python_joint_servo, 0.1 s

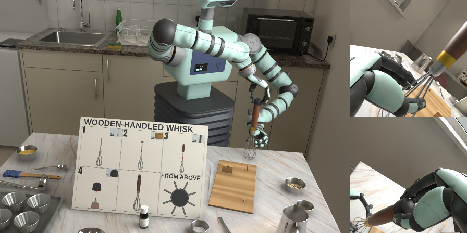R joints 117 51 -95 114 -114 54 -140, 458 9 1061, -1 0 -100, 73 68 -1, 20, tips 11 22 104, 18 54 106, 3 55 105. L joints 39 42 -75 107 103 52 3, 461 13 882, 35 -94 -5, -94 -35 -5, 22, tips 13 -20 104, 18 -53 105, 4 -56 105. Torso joints 250. Base. Camera 1472 -874 1582, -81 42 -42, 44 90 5
right.servo_j([2.044, 0.884, -1.662, 1.981, -1.986, 0.934, -2.438])
right.gripper.move(0.020)
right.move_thumb(0.011, 0.022, 0.104)
right.move_index(0.018, 0.054, 0.106)
right.move_middle(0.003, 0.055, 0.105)
left.servo_j([0.672, 0.738, -1.307, 1.869, 1.791, 0.911, 0.060])
left.gripper.move(0.022)
left.move_thumb(0.013, -0.020, 0.104)
left.move_index(0.018, -0.053, 0.105)
left.move_middle(0.004, -0.056, 0.105)
torso.move(0.250)
base.move(0.000, 0.000, 0.000)

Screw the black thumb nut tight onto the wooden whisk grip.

right.servo_j([2.134, 0.791, -1.709, 2.003, -2.182, 1.201, -1.975])
right.gripper.move(0.004)
right.move_thumb(0.014, 0.036, 0.100)
right.move_index(0.018, 0.043, 0.103)
right.move_middle(0.003, 0.051, 0.103)
left.servo_j([0.672, 0.739, -1.307, 1.870, 1.791, 0.911, 0.060])
left.gripper.move(0.007)
left.move_thumb(0.015, -0.034, 0.101)
left.move_index(0.017, -0.046, 0.103)
left.move_middle(0.004, -0.050, 0.103)
